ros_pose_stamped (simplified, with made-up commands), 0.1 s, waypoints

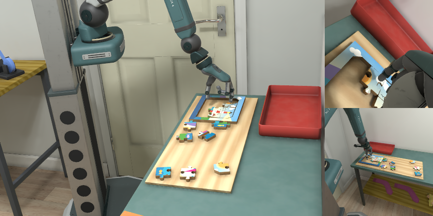R 511 -212 51, -10 -1 -100, 92 -38 -8, 51, tips 15 2 125, 15 91 125, 7 44 74. Camera 304 -1659 699, -1 91 -42, 99 -4 -10
pose: {position: {x: 0.5109, y: -0.2122, z: 0.0509}, orientation: {x: -0.829, y: -0.557, z: 0.044, w: 0.021}}
gripper: {position: 0.0506}
thumb: {thumb_x: 0.0149, thumb_y: 0.0019, thumb_z: 0.1249}
index: {index_x: 0.0154, index_y: 0.0911, index_z: 0.1255}
middle: {middle_x: 0.0065, middle_y: 0.0439, middle_z: 0.0743}

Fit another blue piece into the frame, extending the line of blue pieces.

pose: {position: {x: 0.5109, y: -0.2121, z: 0.0363}, orientation: {x: -0.831, y: -0.554, z: 0.041, w: 0.016}}
gripper: {position: 0.0511}
thumb: {thumb_x: 0.0150, thumb_y: 0.0012, thumb_z: 0.1248}
index: {index_x: 0.0145, index_y: 0.0911, index_z: 0.1259}
middle: {middle_x: 0.0066, middle_y: 0.0440, middle_z: 0.0731}
